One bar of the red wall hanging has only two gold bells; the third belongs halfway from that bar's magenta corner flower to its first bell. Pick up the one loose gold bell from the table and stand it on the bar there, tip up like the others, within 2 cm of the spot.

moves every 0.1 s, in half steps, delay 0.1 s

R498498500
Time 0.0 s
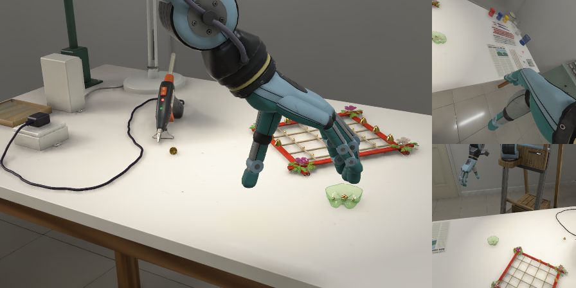C521 R520588449500600500598500518096t515488623i521606624m504606625r487607622l472604602e428469426

Rm500498500
Ri498500500m500481499r500489501l500498501
Ri496500500m500456485r500458494l502476507
Ri495500500m502444462r502436467l506446496
Rm502458456r503448447l507439468
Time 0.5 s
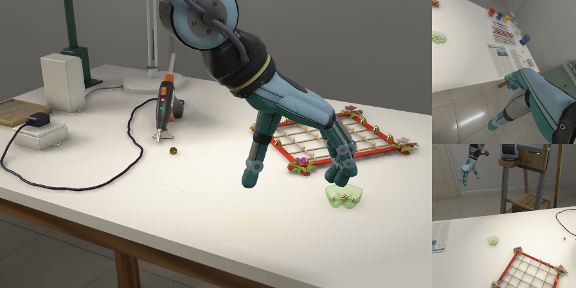C521 R520588449500600500598500518086t515488623i518605624m504573618r487578620l473590608e428469426

Ri498500500m502482468r502476456l504462454
Rl502488463
Rm500499494l500500483
Ri499500500m500500496r500501495l501500494
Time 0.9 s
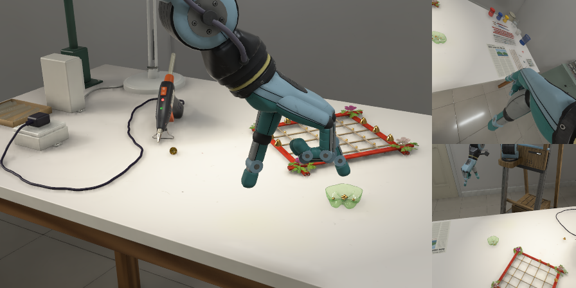C521 R520588449500600500598500518072t515488623i516605624m506544578r490539571l478539563e428469426

R495502514t500503501i500496501
R487506535t500507501i500493501
R477514566t500510501i500490501
R469518594t500511500i500490500
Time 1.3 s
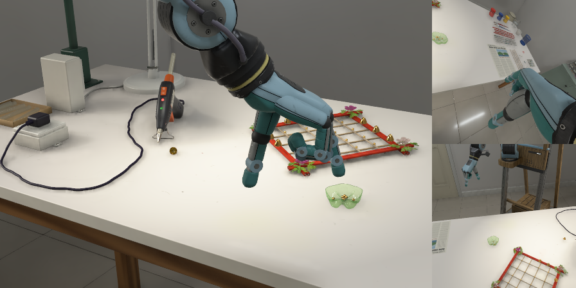C521 R519589451500600500598500518064t515493624i515599625m506544575r490540566l479539559e427469428

R463524613t500511500i500490500
R460526627t500511500i500490500
R456528633t500511500i500490500
R455528637t500511500i500489500
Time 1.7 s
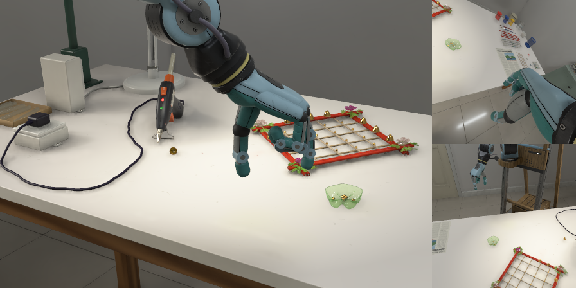C521 R514593468500600500598500518044t515506624i515586625m506544575r490540566l479539559e424472442

R455528637t500511500i500489500
R455528639t500510500i500489500
R453530639t500509500i500496500
R453530639t500502500i500496500
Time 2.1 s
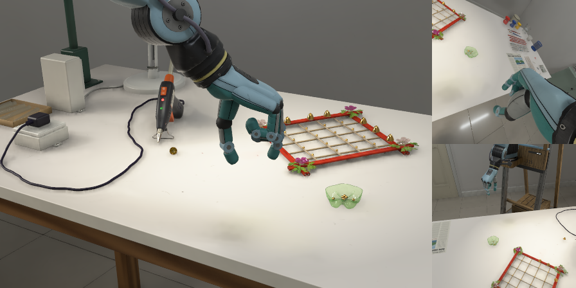C521 R508598489500600500598500518024t515519624i515573625m506544575r490540566l479539559e417478459

R455530637t500502500
R455530637
R455530637t501510498i501490498m500500498r500500498l500500499
R453530637t500502500i500499500m500500499r501500500l500500501
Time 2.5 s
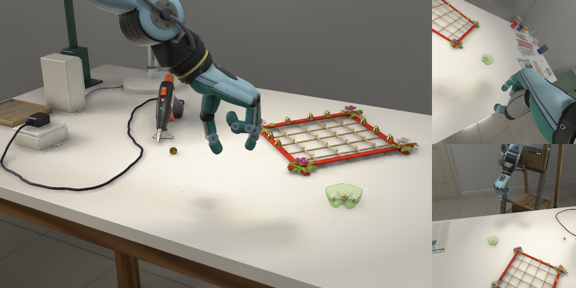C521 R500603514500600500598500518018t515524624i516569625m506544574r490540566l479539559e406490478

R453530637t500505499i500496499r500500499l500501500
R455528637t499497501i499504501m500500501r500500501l500500501e452574571
R455530637e459574565
R455530637
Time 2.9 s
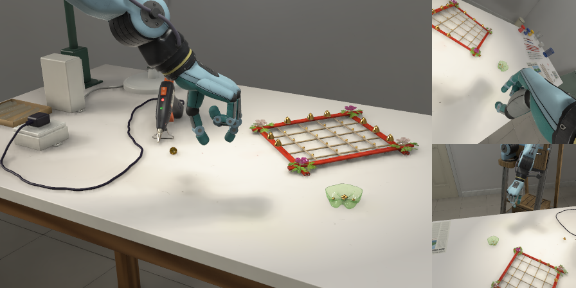C521 R494607532500600500598500518015t515526624i516568625m506544574r490540566l479539560e400498488

R453530637
R455530637
R458528627
R464524607
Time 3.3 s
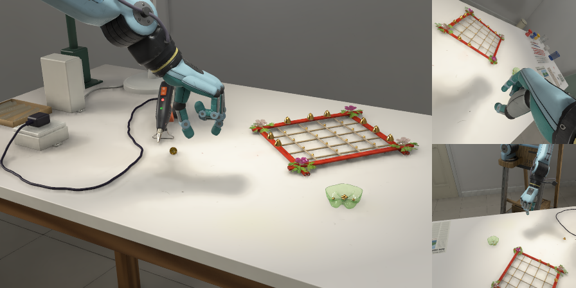C521 R488612554500600499598500518018t515524624i515570625m506544574r490540566l478539560e394511497

R472516578
R482508547
hold
hold
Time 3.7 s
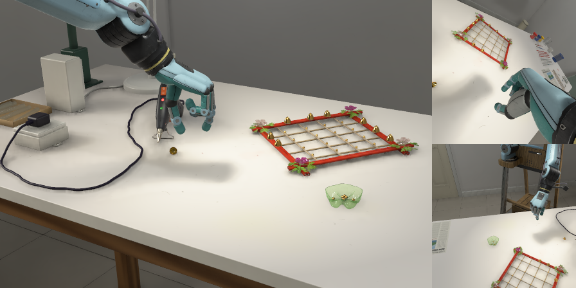C521 R484615566500600500598500518018t515524624i515570625m506544574r490540566l478539560e392520503

hold
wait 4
R500494496
hold
hold
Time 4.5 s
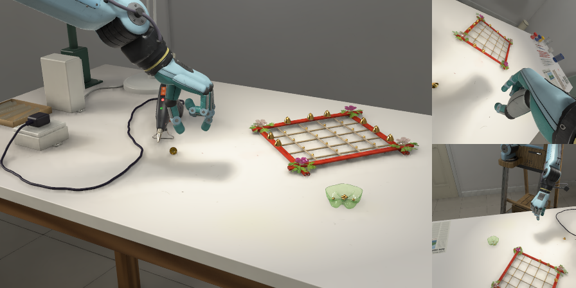C521 R484615566500600500598500518018t515524624i515570625m506544574r490540566l478539560e392521503

hold
hold
R491506517500502500500
R483516543500504500500
R470532576500506500500
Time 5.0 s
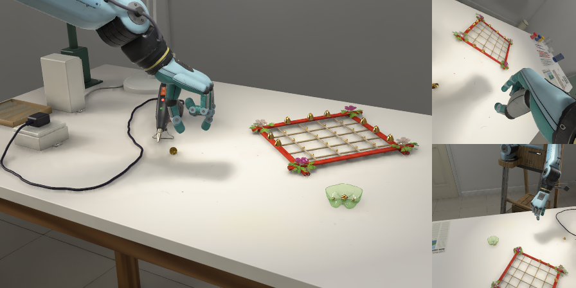C521 R483615567500600500598500518018t515524624i515570625m506544574r490540566l478539560e392521503

R464544598500510498500
R459554613500512498500
R457560619500514500500
R457566619502514500500
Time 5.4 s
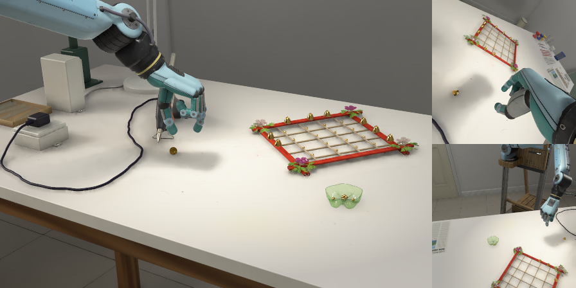C521 R478623585500600499599500512018t515524624i515570625m506544574r490540566l478539560e392539510

R459570613502514500500
R465570592502514500500
R473564566500514500500
R481552537
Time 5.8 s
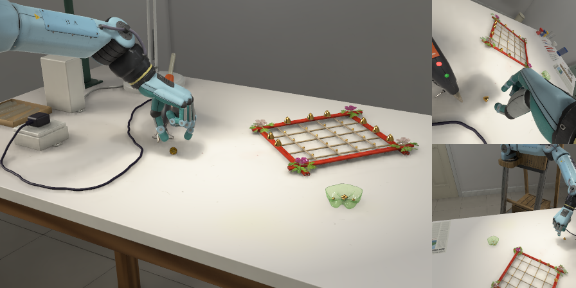C521 R473633599500600500600500505018t515524624i515570625m506544574r490540566l478539560e398555514

R491540515
R496530504
R498522500
R498514500
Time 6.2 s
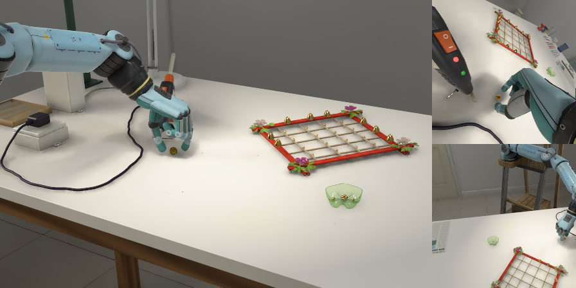C521 R471640603500600499600500501018t515524624i515570625m506544574r490540566l478539560e404566515

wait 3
R500496498t500499500
R500494498
hold
hold
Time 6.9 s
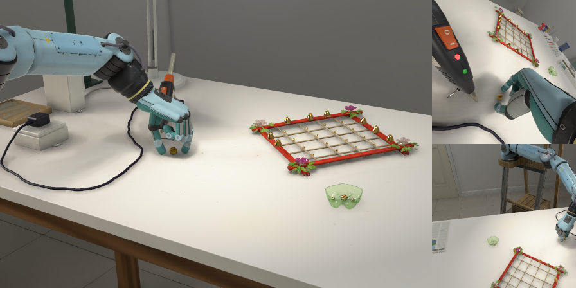C521 R471641603500600499600500501018t515524624i515570625m506544574r490540566l478539560e405567515

R500496498
Rt500502500i499499500
R500498498t500505500i499495500
Rt500505500i500495500
Rt500505500i500495500
Rt500504500i501495500
